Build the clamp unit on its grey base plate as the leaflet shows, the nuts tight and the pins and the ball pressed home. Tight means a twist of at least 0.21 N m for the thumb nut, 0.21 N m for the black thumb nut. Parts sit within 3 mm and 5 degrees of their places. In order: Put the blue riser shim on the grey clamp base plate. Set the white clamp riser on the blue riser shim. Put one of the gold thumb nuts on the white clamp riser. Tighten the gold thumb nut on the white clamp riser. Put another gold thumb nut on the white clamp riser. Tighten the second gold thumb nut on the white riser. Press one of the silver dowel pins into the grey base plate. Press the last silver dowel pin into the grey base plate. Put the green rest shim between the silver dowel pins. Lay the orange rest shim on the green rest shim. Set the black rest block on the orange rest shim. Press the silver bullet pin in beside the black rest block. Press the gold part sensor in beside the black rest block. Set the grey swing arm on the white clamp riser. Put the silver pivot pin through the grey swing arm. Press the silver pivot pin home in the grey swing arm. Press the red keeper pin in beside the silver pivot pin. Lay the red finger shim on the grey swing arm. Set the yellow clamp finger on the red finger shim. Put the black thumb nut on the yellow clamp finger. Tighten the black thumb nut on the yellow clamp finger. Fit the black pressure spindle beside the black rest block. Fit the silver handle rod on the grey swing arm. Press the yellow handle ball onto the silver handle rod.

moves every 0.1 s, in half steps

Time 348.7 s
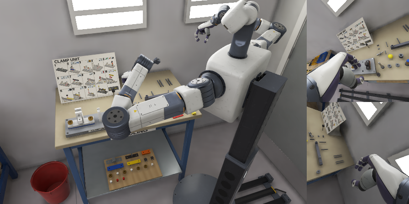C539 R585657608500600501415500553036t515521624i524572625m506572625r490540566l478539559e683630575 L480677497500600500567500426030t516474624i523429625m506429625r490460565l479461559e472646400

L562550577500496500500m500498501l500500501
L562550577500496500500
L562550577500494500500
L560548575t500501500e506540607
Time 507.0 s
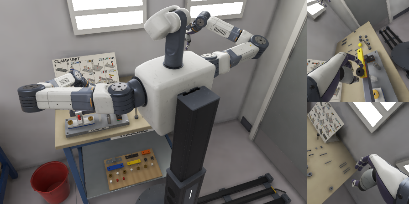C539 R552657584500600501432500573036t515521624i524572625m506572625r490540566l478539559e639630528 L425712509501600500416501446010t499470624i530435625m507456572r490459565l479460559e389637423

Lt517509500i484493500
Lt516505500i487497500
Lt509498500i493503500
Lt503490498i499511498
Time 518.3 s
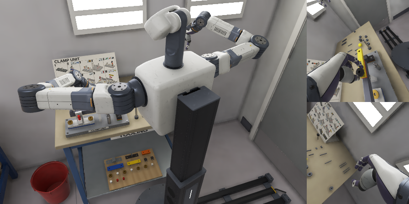C539 R552657584500600501432500573036t515521624i524572625m506572625r490540566l478539559e639630528 L425712509501600500416501446003t500465625i530440626m507456572r490459565l479460559e389637423

Lt495503500i504498500
Lt499505500i500496499
Lt507508500i492493499
Lt515509500i486492500
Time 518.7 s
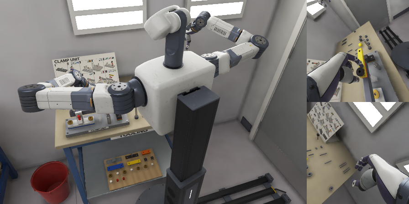C539 R552657584500600501432500573036t515521624i524572625m506572625r490540566l478539559e639630528 L425712510501600500416501446010t499471625i530435625m507456572r490459565l479460559e389637424

Lt517507499i485494500
Lt512501499i490500500
Lt505493499i496508499
Lt502486498i501514498
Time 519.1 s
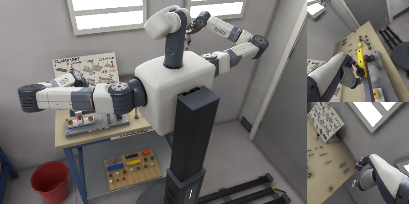C539 R552657584500600501432500573036t515521624i524572625m506572625r490540566l478539559e639630528 L425712509501600500416501446015t516474624i515432625m507456572r490459565l479460559e389637424

Lt501485497i502514497
Lt497487497i502513497
Lt496487497i502513496
Lt496487497i504514496
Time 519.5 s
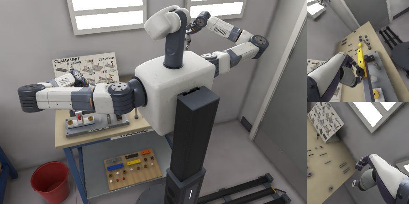C539 R552657584500600501432500573036t515521624i524572625m506572625r490540566l478539559e639630528 L425712509501600500416501446012t514472624i515434626m507456572r490459565l479460559e389637424

Lt496486497i505514496
Lt496484497i505515496
Lt497483498i504516496
Lt498483498i502516496
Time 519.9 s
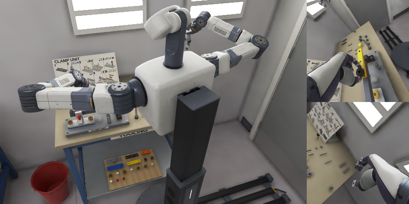C539 R552657584500600501432500573036t515521624i524572625m506572625r490540566l478539559e639630528 L425712509501600500416501446009t507470624i522435626m507456572r490459565l479460559e389637424

Lt500483498i500516496
Li498516495
Lt495500499i504502499
Lt494503499i505499499
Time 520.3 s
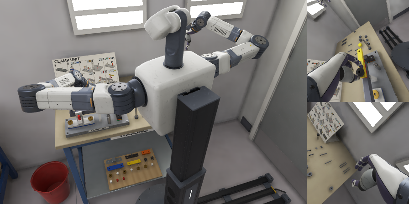C539 R552657584500600501432500573036t515521624i524572625m506572625r490540566l478539559e639630528 L425712509501600500416501446002t500465625i530439626m507456572r490459565l479460559e389637423

Lt496505500i502497500
Lt504508500i496494500
Lt513509500i488492500
Lt517508500i483493500
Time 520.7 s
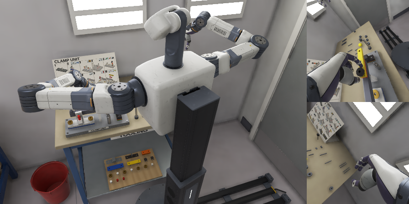C539 R552657584500600501432500573036t515521624i524572625m506572625r490540566l478539559e639630528 L425712509501600500416501446011t500471625i529434626m507456572r490459565l479460559e389637424

Lt513504500i487498500
Lt507496499i494505499
Lt503488498i500512498
Lt501485497i502515497
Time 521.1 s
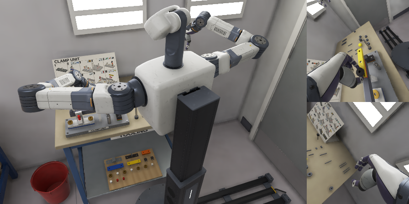C539 R552657584500600501432500573036t515521624i524572625m506572625r490540566l478539559e639630528 L425712509501600500416501446014t515473624i515433625m507456572r490459565l479460559e389637424

Lt498487497i502514497
hold
Lt497487497i504514496
Lt497486497i505514496
Lt496485497i506515496
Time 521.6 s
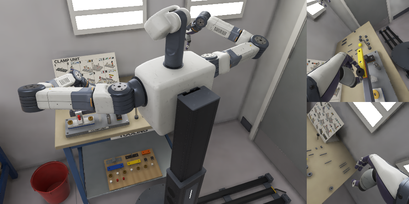C539 R552657584500600501432500573036t515521624i524572625m506572625r490540566l478539559e639630528 L425712509501600500416501446012t513472624i517434626m507456572r490459565l479460559e389637424

Lt496484498i504516496
Lt497483498i502517496
Lt499483498i500517496
Lt502484498
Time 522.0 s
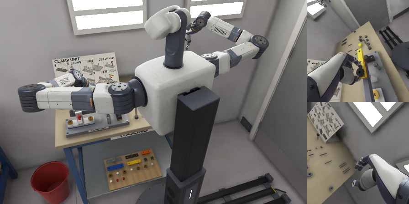C539 R553657584500600501432500573036t515521624i524572625m506572625r490540566l478539559e639630528 L425712509501600500416501446005t502467625i527437626m507456572r490459565l479460559e389637424

Lt496499500i503504499
Lt495503500i505501499
Lt496504500i504499499
Lt501506500i499496500
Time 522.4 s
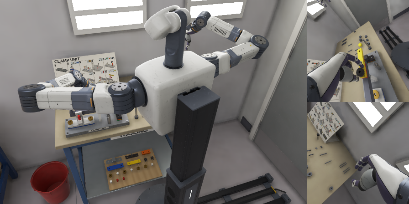C539 R552657584500600501432500573036t515521624i524572625m506572625r490540566l478539559e639630528 L425712509501600500416501446006t496468625i532438626m507456572r490459565l479460559e389637424

Lt509508500i491493500
Lt516509500i485493500
Lt516507500i485495500
Lt510500499i491501499
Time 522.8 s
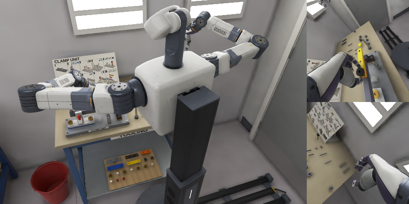C539 R552657584500600501432500573036t515521624i524572625m506572625r490540566l478539559e639630528 L425712509501600500416501446019t512476625i518430626m507456572r490459565l479460559e389637424

Lt505491498i498509498
Lt502485497i502515497
Lt498486497i502515497
Lt497487497
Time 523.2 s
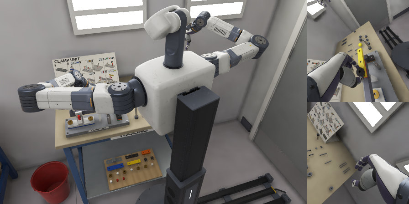C539 R552657584500600501432500573036t515521624i524572625m506572625r490540566l478539559e639630528 L425712510501600500416501446013t515472624i515434625m507456572r490459565l479460559e389637424

Lt497487497i503514497
Lt497486497i505514496
Lt497485497i505515496
Lt497484498i505515496
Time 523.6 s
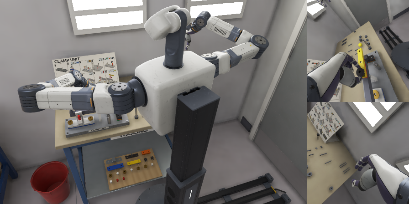C539 R552657584500600501432500573036t515521624i524572625m506572625r490540566l478539559e639630528 L425712509501600500416501446012t510472624i519434626m507456572r490459565l479460559e389637424

Lt498483498i503516496
Lt500483498i502517496
hold
Lt497499500i503504499
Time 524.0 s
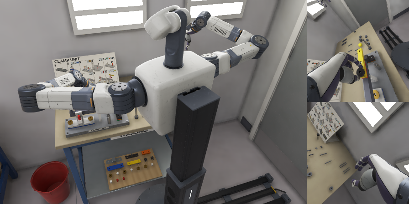C539 R552657584500600501432500573036t515521624i524572625m506572625r490540566l478539559e639630528 L425712510501600500416501446002t501464624i528438626m507456572r490459565l479460559e389637424

Lt496502500i504501499
Lt495504500i504499499
Lt499505501i501498500
Lt506508500i494494500
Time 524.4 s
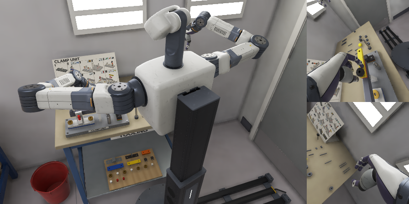C539 R552657584500600501432500573036t515521624i524572625m506572625r490540566l478539559e639630528 L425712509501600500416501446007t496468624i532437625m507456572r490459565l479460559e389637424

Lt514509500i487492500
Lt517507500i484494500
Lt513503499i489499500
Lt507495499i496506499
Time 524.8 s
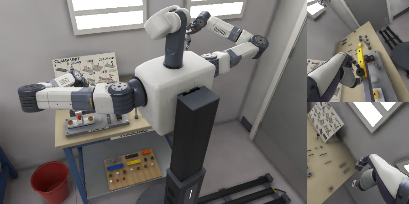C539 R552657584500600501432500573036t515521624i524572625m506572625r490540566l478539559e639630528 L425712509501600500416501446019t514476625i516430626m507456572r490459565l479460559e389637424

Lt502487498i500513498
Lt501485497i502515497
Lt497486497i502514497
hold
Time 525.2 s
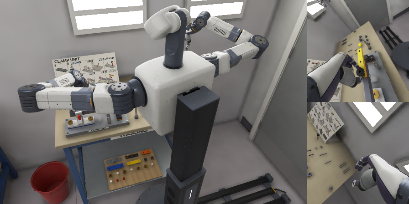C539 R552657584500600501432500573036t515521624i524572625m506572625r490540566l478539559e639630528 L425712509501600500416501446013t515473624i515434626m507456572r490459565l479460559e389637424

Lt496486497i503514496
Lt497486497i505514496
Lt497485497i506515496
Lt498484497i505516496
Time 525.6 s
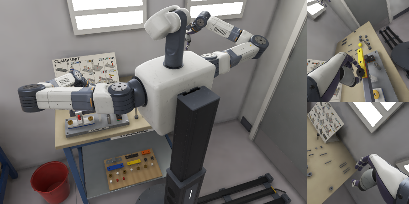C539 R552657584500600501432500573036t515521624i524572625m506572625r490540566l478539559e639630528 L425712510501600500416501446010t508470624i521435626m507456572r490459565l479460559e389637424

Lt499484498i502516496
Lt501484499i500516496
Li498516496
L498502498t497501500i504502499
